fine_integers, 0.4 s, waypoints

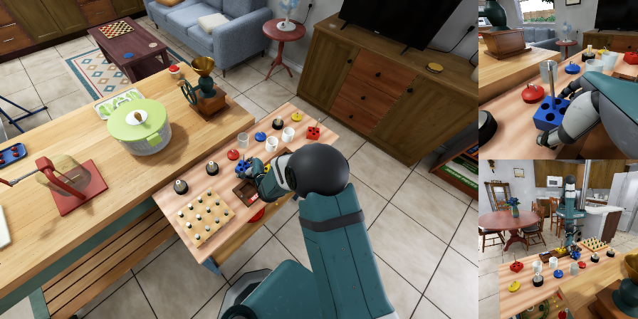R 293 563 31, -25 64 -73, 93 38 2, 49, tips 15 3 124, 15 90 126, 6 44 74. Base. Head 50 57. Camera -15 227 805, 35 42 -84, 77 -64 0
29329,56348,3135,-13685,-20481,-5633,4852,1486,335,12432,1489,9024,12565,639,4351,7427,0,0,0,8720,9954

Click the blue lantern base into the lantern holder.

30092,56006,3108,-13784,-20415,-5715,4089,1491,931,12434,1489,8624,12565,640,4353,7439,5,0,-3,8713,9953
